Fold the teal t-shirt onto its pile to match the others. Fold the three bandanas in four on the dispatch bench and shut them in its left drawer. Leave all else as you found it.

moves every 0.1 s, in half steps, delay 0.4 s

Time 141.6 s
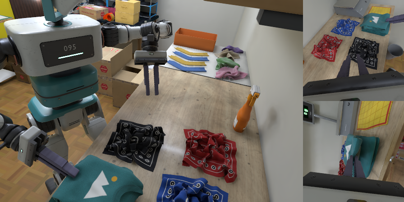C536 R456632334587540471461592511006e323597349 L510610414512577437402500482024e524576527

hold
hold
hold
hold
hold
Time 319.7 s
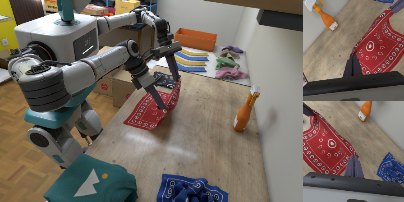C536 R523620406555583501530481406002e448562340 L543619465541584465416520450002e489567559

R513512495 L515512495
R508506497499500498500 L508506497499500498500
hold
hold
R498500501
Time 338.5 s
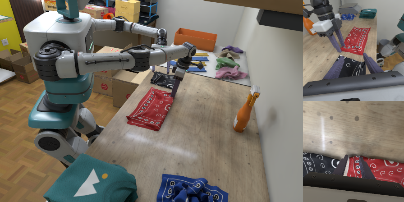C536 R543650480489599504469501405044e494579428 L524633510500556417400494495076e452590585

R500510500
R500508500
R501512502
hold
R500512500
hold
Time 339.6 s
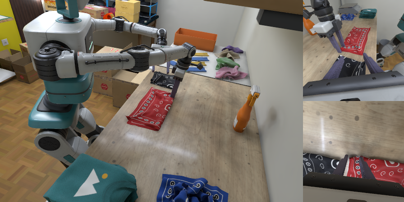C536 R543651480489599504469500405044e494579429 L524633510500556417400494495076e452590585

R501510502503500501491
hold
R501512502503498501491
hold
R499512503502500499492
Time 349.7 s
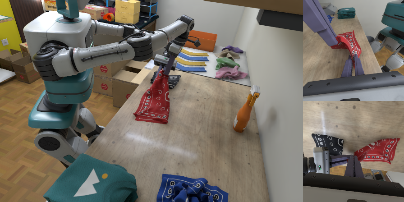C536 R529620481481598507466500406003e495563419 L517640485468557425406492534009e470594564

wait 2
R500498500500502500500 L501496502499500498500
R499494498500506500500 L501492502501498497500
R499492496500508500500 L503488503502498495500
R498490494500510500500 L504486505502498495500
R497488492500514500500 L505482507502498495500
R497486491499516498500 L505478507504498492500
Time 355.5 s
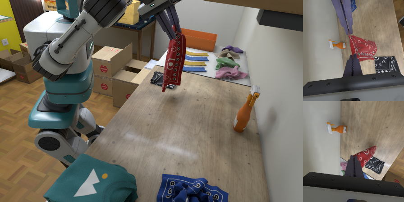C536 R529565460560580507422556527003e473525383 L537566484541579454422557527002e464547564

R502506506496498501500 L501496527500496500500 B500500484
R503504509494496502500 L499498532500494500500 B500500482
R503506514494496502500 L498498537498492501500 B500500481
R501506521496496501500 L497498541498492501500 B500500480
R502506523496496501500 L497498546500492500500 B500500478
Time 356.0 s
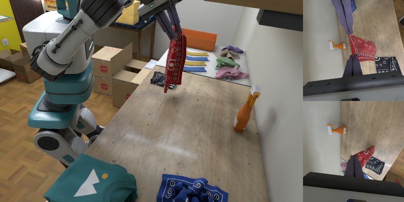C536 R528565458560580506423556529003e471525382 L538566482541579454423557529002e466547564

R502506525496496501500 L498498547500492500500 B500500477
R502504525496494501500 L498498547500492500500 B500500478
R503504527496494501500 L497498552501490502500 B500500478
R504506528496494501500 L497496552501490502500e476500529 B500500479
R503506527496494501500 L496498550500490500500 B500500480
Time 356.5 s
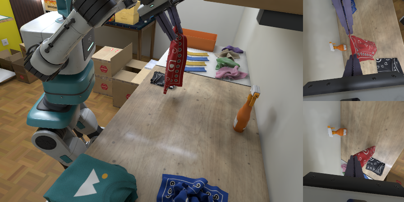C536 R528565456560580505423556530003e467525382 L538566480540578453423557530002e470548564

R502506525496494501500 L496498548500492500500 B500500482
R502506525496494501500 L498498547500492500500 B500500484
R504504522496496501500 L499498545498492501500 B500500486
R502504518496496501500 L499496540498492501500 B500500489
R503504514496496501500 L500496536500494500500 B500500492
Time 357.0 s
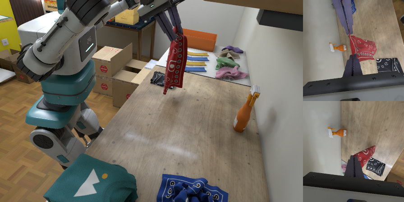C536 R528565455560580505423556530003e463525382 L538566479540579453424557530002e474549565

R501506510 L501496532500494500500 B500500496
R502506506494500502500 L501498527
R503506501494500502500 L500498523500496500500
R501506497496500501500 L500498519
hold
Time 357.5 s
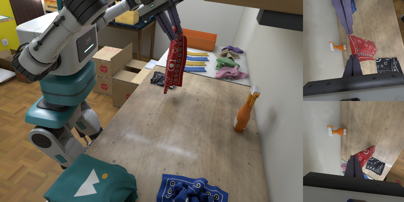C536 R529565457560580506423556529003e461525384 L538566481540578453423557529002e475551567

hold
hold
R500500500500500500500 L500500500500500500500
hold
hold
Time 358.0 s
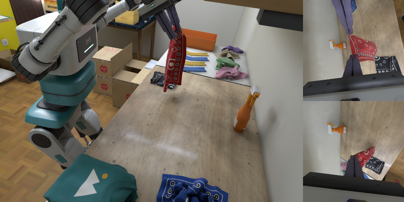C536 R529565460560580507422556528003e461525386 L537566484542578454423557528002e474552569

hold
hold
hold
hold
hold
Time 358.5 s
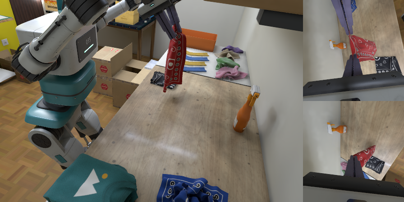C536 R528565460560579508422556528003e461525386 L537566483542578454423557528002e474551569

hold
hold
hold
hold
hold
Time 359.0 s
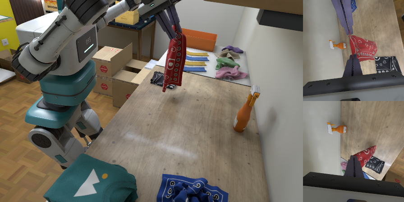C536 R528565460560579508422556528003e461525386 L537566483542578454423557528002e474551569

hold
hold
hold
hold
hold
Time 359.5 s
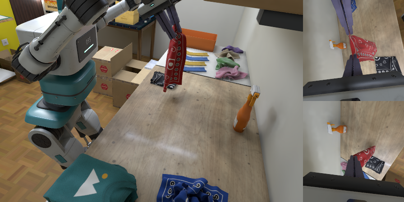C536 R528565460560579508422556528003e461525386 L537566483542578454423557528002e474551569

hold
hold
hold
hold
hold
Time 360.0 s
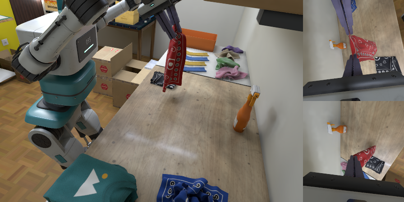C536 R528565460560579508422556528003e461525386 L537566483542578454423557528002e474551569

R508504493498500505500 L503500490501500504500
R515506488498500507500 L507500476503500508500
R519508487498502507500 L508502470503500508500
R518504490500502506500 L506502470500498506500
L505500483
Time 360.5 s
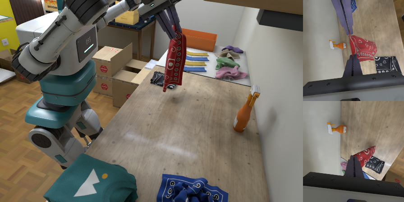C536 R529565460560580508422556528003e462526386 L537566483542579454423557528002e475551568

R502500499 L502500495501500502500
hold
hold
hold
hold
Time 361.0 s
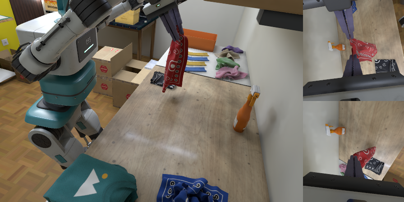C536 R532566457556583507419552529003e463527387 L539566477538581455420553528002e478549562

hold
hold
hold
hold
hold
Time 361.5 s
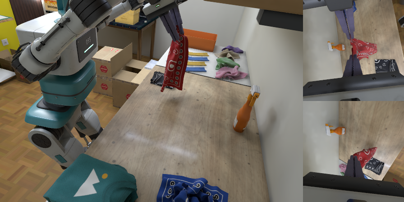C536 R532566457556583507419552528003e463527387 L539566477537582456419552528002e479549562

hold
hold
hold
hold
hold
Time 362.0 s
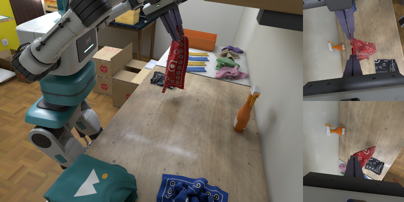C536 R532566457556583507419552528003e463527387 L539566477537582456419552528002e479549562

hold
hold
hold
hold
hold
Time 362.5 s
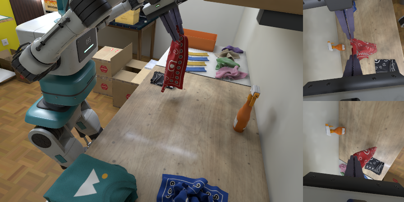C536 R532566457556583507419552528003e463527387 L539566477537582456419552528002e479549562

R499500498503498501500 L500500500503498501500
R499500498507496502500 L500502500507496502500
R499502496512494504500 L501502497512496504500
R498502494517494505500 L501504497517494505500
R499500492518494504500 L500504500518492504500
R497500492517494505500 L500504500518492504500
R498500494517492505500 L500502500517494505500
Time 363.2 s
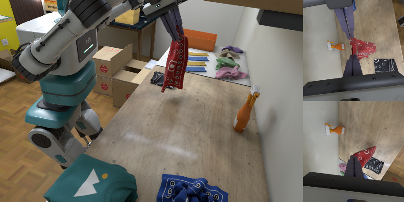C536 R532566457555583511418550529003e464529383 L539566477537583459418550529002e480547559

R498502494517492505500 L500502500517494505500
R498500494517492505500 L502504499517492505500
R498500494517494505500 L502504499517492505500
R499500496514496504500 L501502502514494504500
R499500496510496503500 L501500502509496501500e498484482
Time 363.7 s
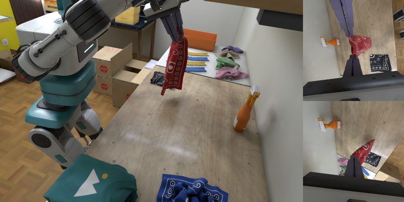C536 R531566456550583525415542530003e464533375 L539567477535590474415542531002e481542551

L498500501504498501500
R500500500
L500500500
hold
hold
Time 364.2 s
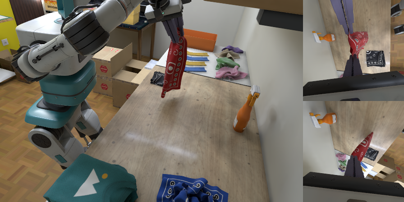C536 R531566454545580539412535531003e464538367 L540567477533594488411535531002e482538543

hold
hold
hold
hold
hold
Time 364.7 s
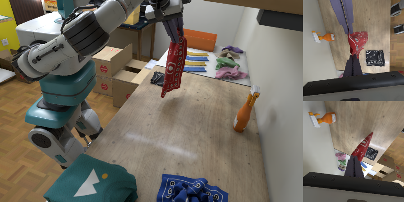C536 R531566454545580539411535531003e464539367 L539567477533594489411535531002e482537543

hold
hold
hold
hold
hold
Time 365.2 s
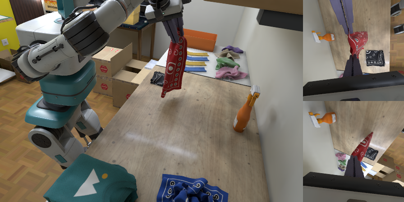C536 R531566454545580539411535531003e464539367 L539567477533594489411535531002e482537543

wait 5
R500502500 L500502500
R501508497 L502510499
R500518494498500501500 L504518499499500498500
R495528493496502499500 L499526498
R490534497495502498500 L494534500499502498500
R482538502498502501500 L483540506
R472542506501500504500 L474544509499500503500
R461546509502500506500 L464544513500500506500
R454548514500500506500 L457544515503500508500e492512530
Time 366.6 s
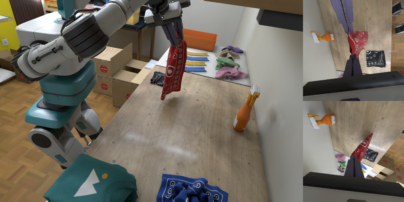C536 R530571453546581537412536531003e464540366 L539572477534593488412536531002e483539544

R451546517501500508500 L451546517503500508500e489510529
R451544517503500508500e495502493 L449546518503500509500
R451544517503500508500 L451546517503500509500
R451544517503498508500 L451544517503500509500
R451546517503498509500 L451544517503500509500
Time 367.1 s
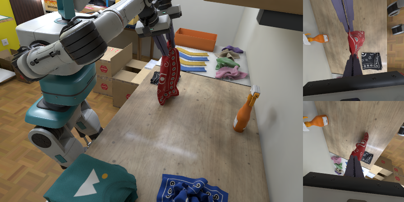C536 R521583456543582537411533531003e464542362 L531584480531594489411533531002e482544553

R451546517503500509500 L451544517504500511500
R451544517503500508500 L451546517504500511500
R451544517503500508500 L451546517503500509500
R451546517503500509500 L451546517504500511500
R453546517503500509500 L451546517505500513500e493510515
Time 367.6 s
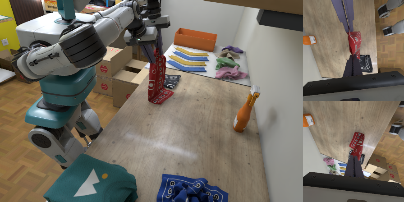C536 R508595460537584540409526532003e464544361 L517596485524597491409525532002e480548560

R453546517503500509500 L451546517505500515500
R451546517503500509500e510506511 L451544517505500513500
R453544517503500509500e510504511 L453546517505500513500
R457542515503498509500 L457542515505500513500
R462536513503498508500 L462536513504500511500
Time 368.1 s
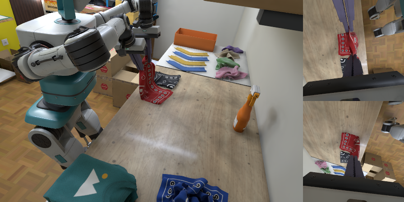C536 R494607465531585542407518533003e466546362 L503609489514599495407515533002e478553565

R468530511503500508500 L468530511503500509500
R475522509 L475522509503500508500
R483516506501500504500 L483516506
R492508503 L492508503501500502500
L498502501
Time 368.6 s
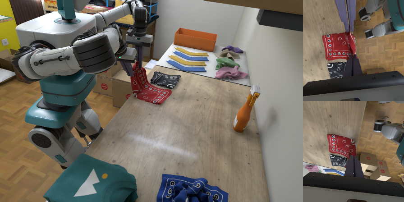C536 R483619469524586545406510532003e469549365 L492620494503600499406503533002e477557568

hold
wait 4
R506498498 L506498498501500502500
R514494497499500498500 L512494498501500504500
R521490495 L521490495502500506500
R527488493497502499500 L527488493503500508500
